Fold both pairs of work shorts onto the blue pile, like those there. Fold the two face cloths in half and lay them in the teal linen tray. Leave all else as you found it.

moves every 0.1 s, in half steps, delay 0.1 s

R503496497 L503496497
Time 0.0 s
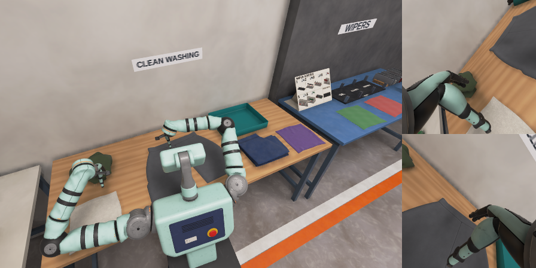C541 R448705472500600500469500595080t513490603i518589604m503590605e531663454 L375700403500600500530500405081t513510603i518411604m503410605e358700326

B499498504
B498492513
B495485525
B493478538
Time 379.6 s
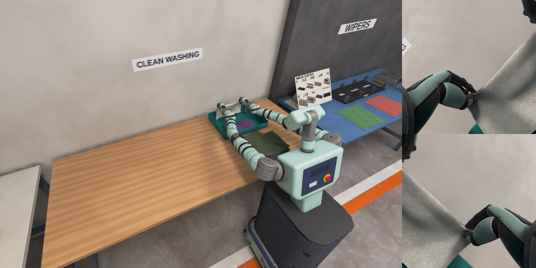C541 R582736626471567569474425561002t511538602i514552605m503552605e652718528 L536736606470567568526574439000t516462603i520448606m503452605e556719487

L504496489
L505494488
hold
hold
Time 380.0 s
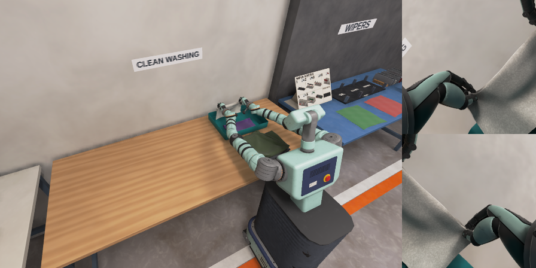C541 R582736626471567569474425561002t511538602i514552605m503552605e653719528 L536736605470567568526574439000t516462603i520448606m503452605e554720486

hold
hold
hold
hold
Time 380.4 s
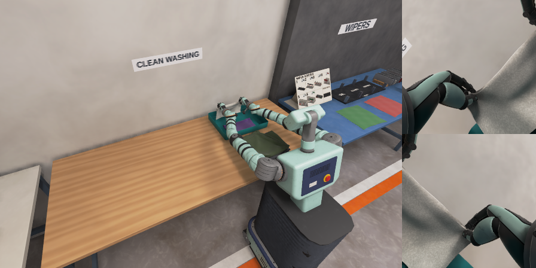C541 R582736626471567569474425561002t511538602i514552605m503552605e653719528 L536736605470567568526574439000t516462603i520448606m503452605e554720486

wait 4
R509506482493500498500 L504506483495500497500
R514516473486500496500 L510518474488500495500
R517520470485500494500e537512516 L513522471485500494500e475506489
R514522470485500494500 L511522470484500493500t500477487
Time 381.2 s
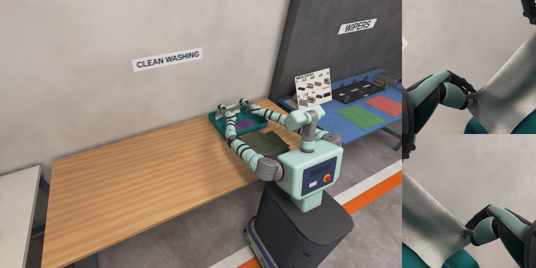C541 R583739623472572564472430566002t511537602i514552605m503552605e658721530 L537739602472571564528570434000t516462603i520448606m503452605e551721484

R513522471485500494500 L511522470484502493500
R511522473484500493500 L511522473485502494500
R511518473485500494500 L511520473485500494500
R512514474488500495500 L510516474485500494500
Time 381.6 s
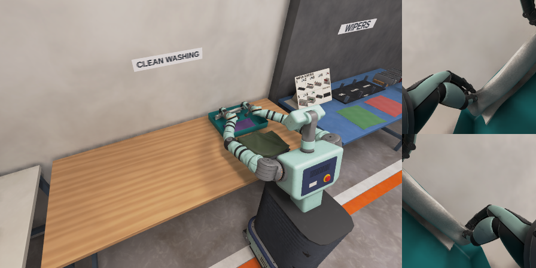C541 R586745617476580555469440574002t511537602i514552605m503552605e665723532 L540745597476580556531560427000t516462603i520448606m503453605e545723481

R512516474488500495500 L510514474488500495500i497522490
R512514474488500495500 L512514474488500495500
R510514474488500495500 L510514474486500493500i498522490
R510516474486500496500 L510516474488500495500
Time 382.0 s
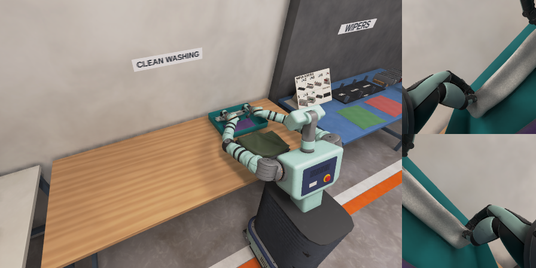C541 R588750612480586548466448579002t511537602i514551605m503552605e669725533 L542749591480586547534552421000t515463603i515448606m503454604e542724479

R512514474488500495500 L511514473488500495500
R514512473488500495500 L511512473488500495500
R513512471489500496500 L511512473489500496500
R511510473491500495500 L511512473489500496500
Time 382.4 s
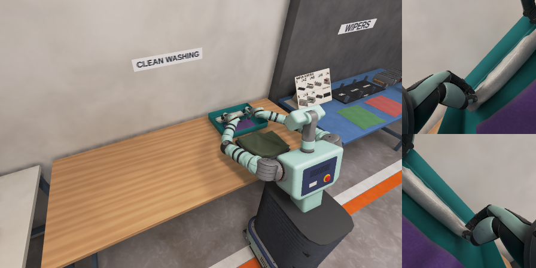C541 R591754606483590539465457583002t511536602i514551605m503552605e673727534 L545753586483590540536543417000t516463603i517448606m503454604e539726477

R507504484
R503500495497500500500 L502498493
hold
hold
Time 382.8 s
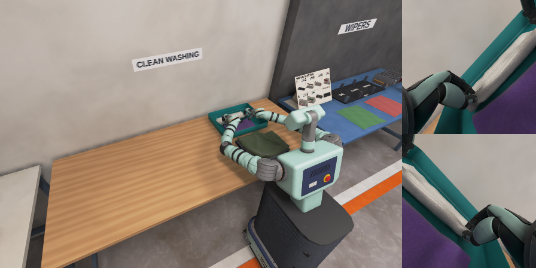C541 R592755603485592536464461585002t511536602i514551605m503551605e674729534 L546755583485592536536539415000t516463603i517448606m503454604e538727475

hold
hold
L502498499
L501498502
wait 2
R505500491499500498500e501496502 L502500490499500498500e500494503
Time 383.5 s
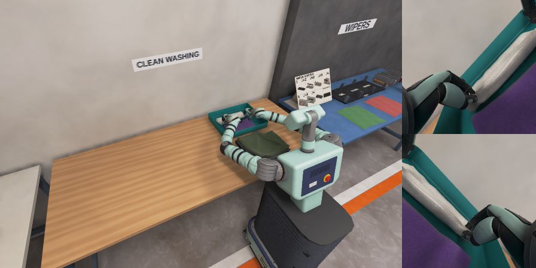C541 R592755603484592536464461585002t511536602i514551605m503551605e674729534 L546755583485592536536539415000t516463603i517448606m503454604e538727476

R507504484496500498500 L506504485496500498500
R507506484496500498500 L507504484496500498500
R506506485496500498500 L506506485496500498500
R504502489 L504504489
